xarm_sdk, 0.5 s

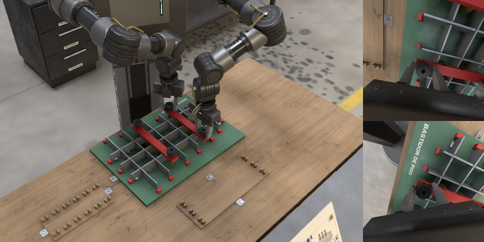R 293 61 82, 0 0 -100, 46 89 0, 43. L 463 147 82, 0 0 -100, -88 -47 0, 43. Base. Camera 1477 -223 1124, -71 20 -68, 27 96 1
right.set_servo_cartesian([293.0, 61.1, 81.9, -179.9, 0.1, 152.3])
right.set_gripper_position(330)
left.set_servo_cartesian([462.6, 147.3, 82.0, 179.8, 0.0, -62.0])
left.set_gripper_position(330)
base.move(0.0, 0.0, 0.0)

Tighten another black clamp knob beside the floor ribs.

right.set_servo_cartesian([293.5, 61.4, 82.5, -179.8, -0.1, 222.4])
left.set_servo_cartesian([462.9, 147.0, 82.7, 179.9, 0.0, 8.0])
